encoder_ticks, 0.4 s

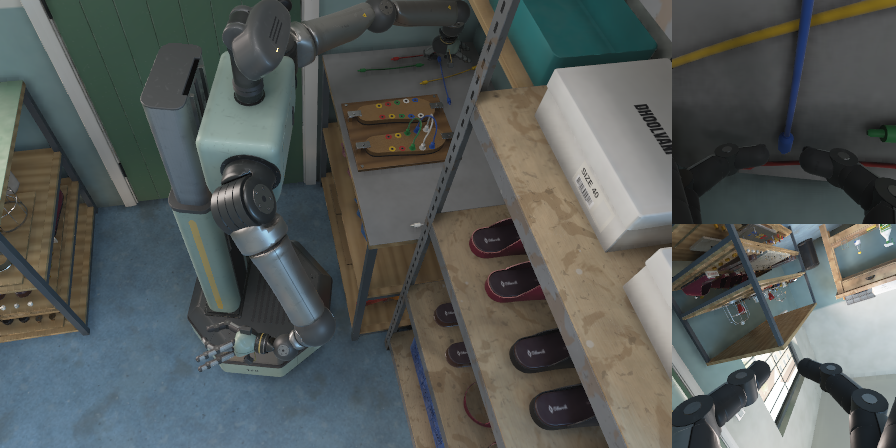R joints 36 28 -137 67 -69 42 -127, -78 -310 567, -99 9 -7, -11 -95 30, 22, tips 0 -21 145, 23 103 129, 0 19 147, -23 103 129. L joints 91 46 -125 29 -65 7 89, 588 726 800, 3 40 -92, -99 -13 -9, 22, tips 0 21 129, 23 -100 131, 0 -19 131, -23 -100 131. Torso joints 641. Base. Camera 279 -859 2089, -1 54 -84, 100 8 4
2458,2364,490,2807,1261,2525,606,22,0,-21,145,23,103,129,0,19,147,-23,103,129,3084,2571,623,2383,1307,2129,3057,22,0,21,129,23,-100,131,0,-19,131,-23,-100,131,641,0,0,2048

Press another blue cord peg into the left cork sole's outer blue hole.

2458,2363,490,2806,1261,2525,606,22,0,-21,145,23,103,129,0,19,146,-23,103,129,3073,2564,615,2356,1318,2150,3036,22,0,21,128,23,-104,128,0,-19,131,-23,-104,128,641,0,0,2048
